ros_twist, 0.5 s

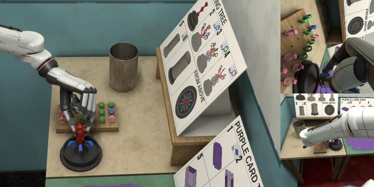R 572 -50 84, -28 -64 -72, 87 -49 9, 0, tips 21 53 177, 23 81 178, 9 64 89, -14 61 80, -31 59 72. Base. Camera 134 -906 1157, 44 57 -69, 83 -56 6

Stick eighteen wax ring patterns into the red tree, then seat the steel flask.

twist: {linear: {x: 0.000, y: 0.000, z: 0.000}, angular: {x: 0.00, y: 0.00, z: 0.00}}
gripper: {position: 0.008}
thumb: {thumb_x: -0.001, thumb_y: -0.018, thumb_z: 0.001}
index: {index_x: -0.002, index_y: 0.015, index_z: 0.001}
middle: {middle_x: 0.000, middle_y: 0.000, middle_z: 0.008}
ring: {ring_x: 0.001, ring_y: -0.002, ring_z: 0.007}
little: {little_x: -0.001, little_y: -0.001, little_z: 0.003}
cmd_vel: {linear: {x: 0.000, y: 0.000}, angular: {z: 0.000}}
